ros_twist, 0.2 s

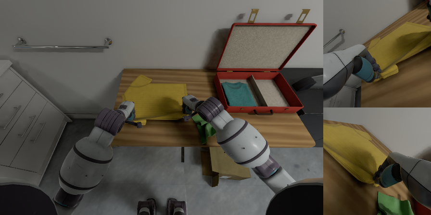R 541 -143 44, 8 2 -100, 96 26 8, 0, tips 18 54 152, 30 59 154, 5 65 154. L 477 163 77, 8 0 -100, -100 0 -8, 0, tips 17 -47 153, 30 -59 154, 6 -63 154. Base. Head 0 56. Camera 111 0 727, 56 0 -83, 0 -100 0

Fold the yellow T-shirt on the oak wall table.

right_twist: {linear: {x: 0.000, y: 0.000, z: 0.000}, angular: {x: 0.00, y: 0.00, z: 0.00}}
right_gripper: {position: 0.000}
right_thumb: {thumb_x: 0.000, thumb_y: 0.000, thumb_z: 0.000}
right_index: {index_x: 0.000, index_y: 0.000, index_z: 0.000}
right_middle: {middle_x: 0.000, middle_y: 0.000, middle_z: 0.000}
left_twist: {linear: {x: 0.000, y: 0.000, z: 0.000}, angular: {x: 0.00, y: 0.00, z: 0.00}}
left_gripper: {position: 0.000}
left_thumb: {thumb_x: 0.000, thumb_y: 0.000, thumb_z: 0.000}
left_index: {index_x: 0.000, index_y: 0.000, index_z: 0.000}
left_middle: {middle_x: 0.000, middle_y: 0.000, middle_z: 0.000}
cmd_vel: {linear: {x: 0.000, y: 0.000}, angular: {z: 0.00}}
head: {pan: 0.00, tilt: 0.00}
